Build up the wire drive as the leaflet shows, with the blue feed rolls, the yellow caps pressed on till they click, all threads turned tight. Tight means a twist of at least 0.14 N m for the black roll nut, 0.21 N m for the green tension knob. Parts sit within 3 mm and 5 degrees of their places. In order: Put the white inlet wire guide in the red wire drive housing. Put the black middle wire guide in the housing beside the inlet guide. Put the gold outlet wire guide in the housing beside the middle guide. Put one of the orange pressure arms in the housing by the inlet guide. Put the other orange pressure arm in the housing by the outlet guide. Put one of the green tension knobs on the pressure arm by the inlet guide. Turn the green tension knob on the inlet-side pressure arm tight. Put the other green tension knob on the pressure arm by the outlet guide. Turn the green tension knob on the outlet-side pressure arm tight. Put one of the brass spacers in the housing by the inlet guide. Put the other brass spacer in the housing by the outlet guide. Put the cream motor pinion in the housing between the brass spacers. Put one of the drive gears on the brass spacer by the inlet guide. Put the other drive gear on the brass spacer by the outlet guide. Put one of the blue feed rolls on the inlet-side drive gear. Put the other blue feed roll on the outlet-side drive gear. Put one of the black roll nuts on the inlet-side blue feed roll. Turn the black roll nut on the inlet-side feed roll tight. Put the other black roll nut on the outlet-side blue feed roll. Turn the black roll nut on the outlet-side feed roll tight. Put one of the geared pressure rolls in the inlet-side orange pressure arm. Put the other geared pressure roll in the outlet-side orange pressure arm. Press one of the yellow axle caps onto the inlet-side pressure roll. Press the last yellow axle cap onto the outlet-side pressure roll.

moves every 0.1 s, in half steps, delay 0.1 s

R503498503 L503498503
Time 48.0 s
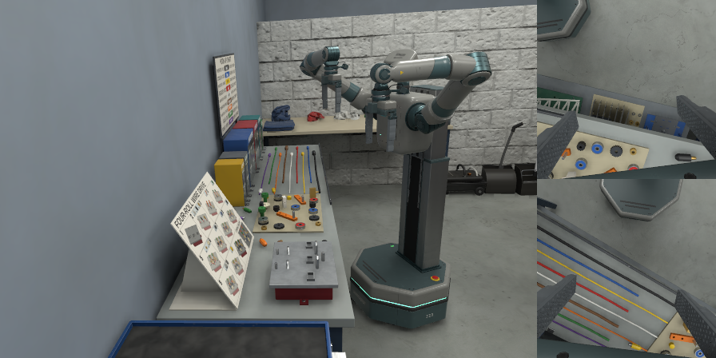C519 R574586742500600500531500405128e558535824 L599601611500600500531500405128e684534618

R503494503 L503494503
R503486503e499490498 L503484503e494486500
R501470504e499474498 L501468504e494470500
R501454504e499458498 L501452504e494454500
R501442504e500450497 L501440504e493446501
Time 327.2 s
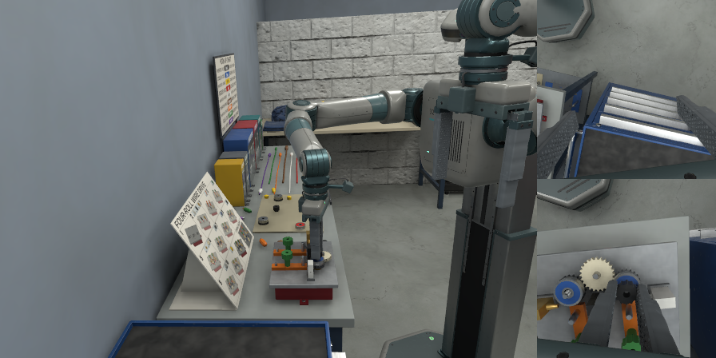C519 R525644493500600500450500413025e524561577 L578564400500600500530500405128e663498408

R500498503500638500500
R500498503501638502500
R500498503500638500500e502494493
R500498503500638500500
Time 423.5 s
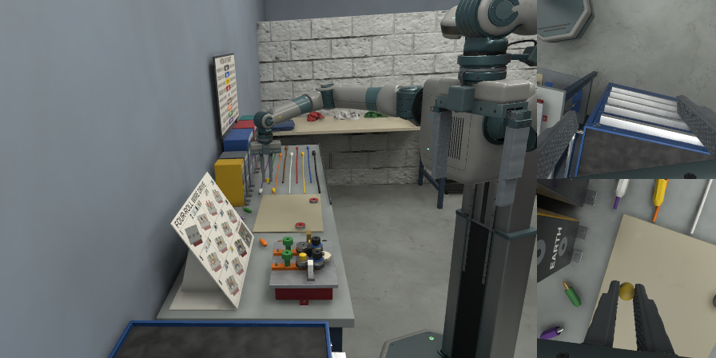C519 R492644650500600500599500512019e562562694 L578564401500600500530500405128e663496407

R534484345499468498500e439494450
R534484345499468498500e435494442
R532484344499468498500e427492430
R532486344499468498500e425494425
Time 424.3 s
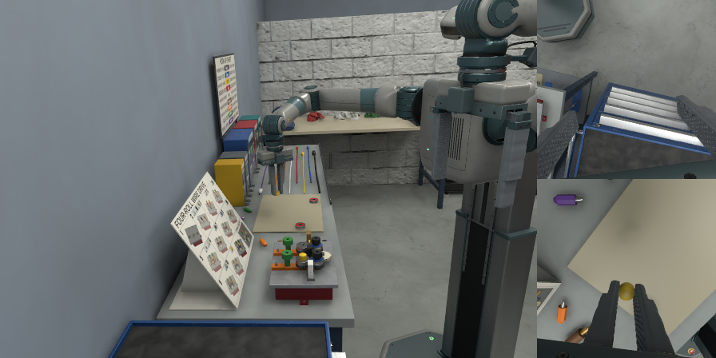C519 R501639597500600500588500548019e539560670 L578564400500600500530500405128e663497407

R532484346499468498500
R532484346499468498500e435494374
R531484345499468498500e439490370
R531484345498468501500
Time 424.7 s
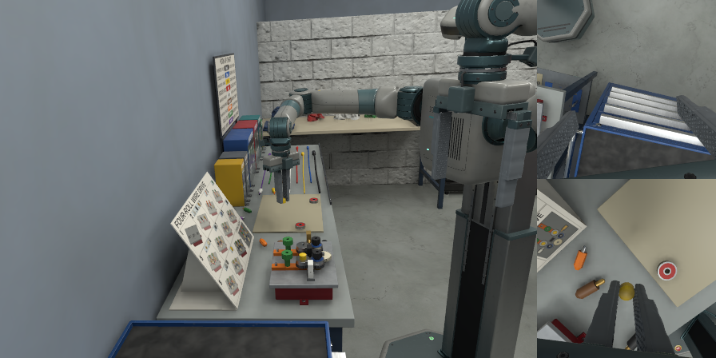C519 R506637571500600501577499564019e528560649 L578564400500600500530500405128e663496407

R532484346498468501500
R532484346498468501500
R532484346498468501500
R531486348498470501500
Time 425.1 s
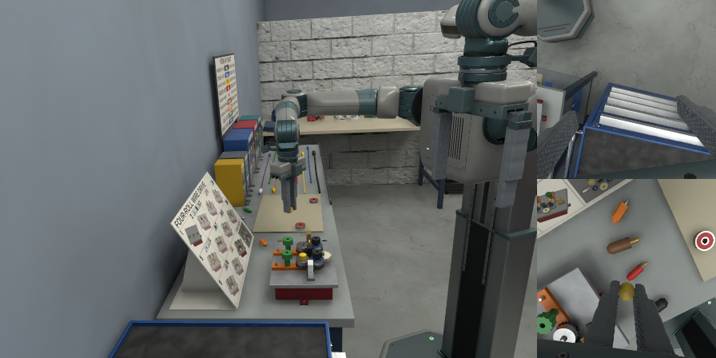C519 R511634544500600501564499577019e521559625 L578564400500600500530500405128e663496407

R529490355498472501500e490496359 L503498503
R527496369497478500500
R522518402497484500500
R515538435
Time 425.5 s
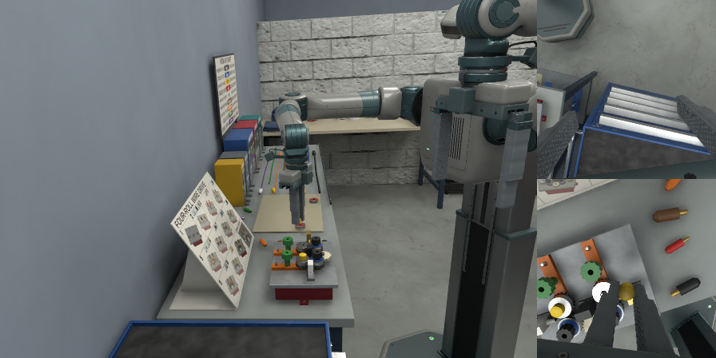C519 R516633520500600501551499586019e520559602 L578564400500600500530500405128e663497407

R508546469
R504540489
hold
R501510502
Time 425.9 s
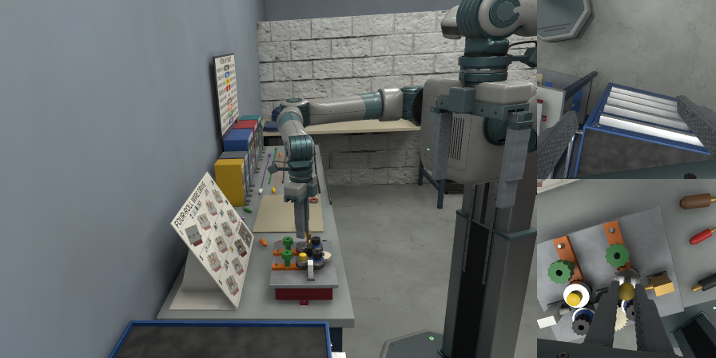C519 R517640513500600500549500587019e520563598 L578564400500600500530500405128e663496407

hold
hold
hold
hold
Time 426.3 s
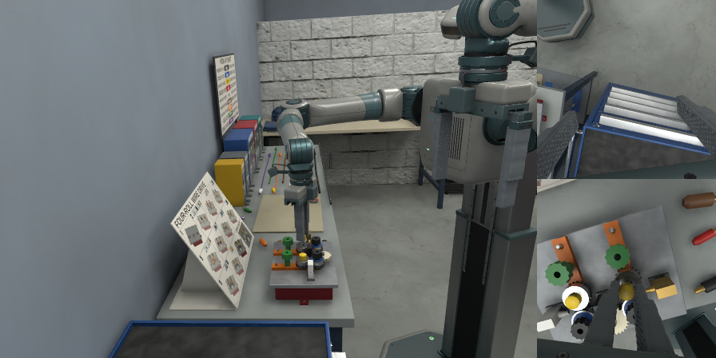C519 R517641513500600500549500587019e520564598 L578564400500600500530500405128e663497407

hold
R501498504
R501498507
hold
hold
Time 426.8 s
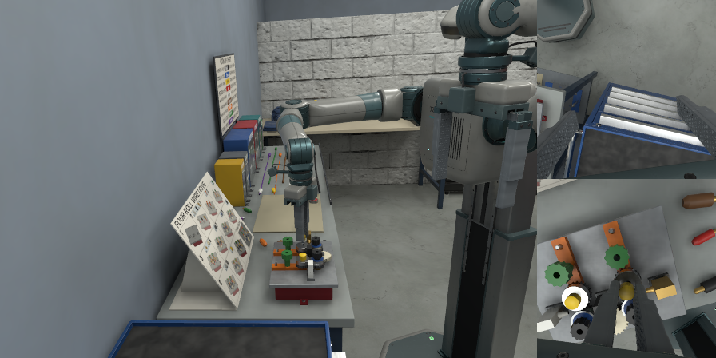C519 R517641514500600500549500587019e520564599 L578564400500600500530500405128e663497407

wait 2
R503502503
R504506502
R504512502
R504512502
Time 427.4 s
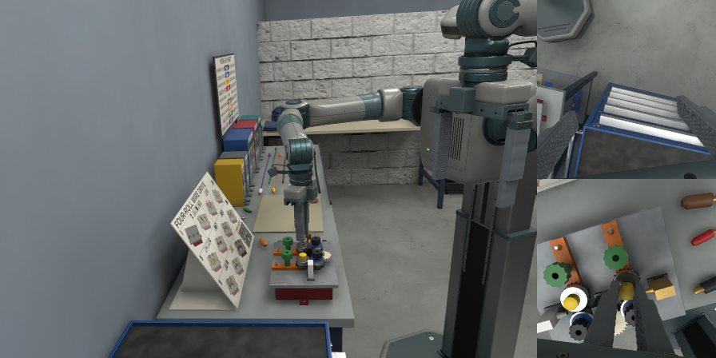C519 R517642514500600500549500587019e520564599 L578564400500600500530500405128e663497407

R503514503
R501512502
R500512503
R503512503
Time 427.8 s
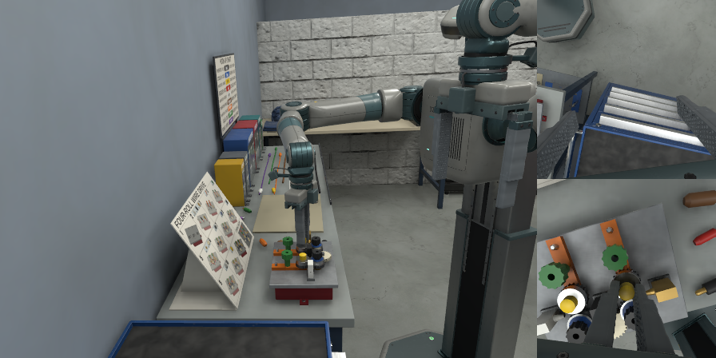C519 R517644514500600500549500587019e520566598 L578564400500600500530500405128e663497407

R503514503
R503514503
R503516503
R503522503
